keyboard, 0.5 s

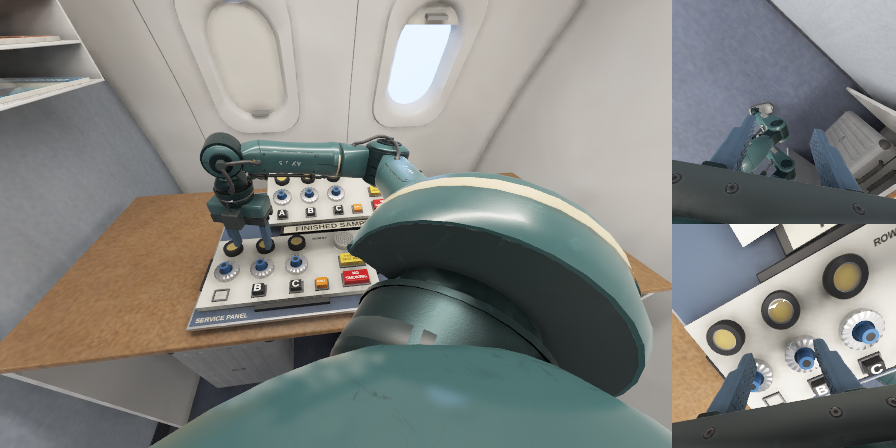R -192 374 357, 0 100 -2, 99 0 -12, 63. L -417 280 -334, 0 100 0, -54 0 84, 60. Base. Head -57 42. Camera 476, 0 67 75, 100 0 0

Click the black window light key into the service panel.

R> a28 r15 w78 k4 q43 l1
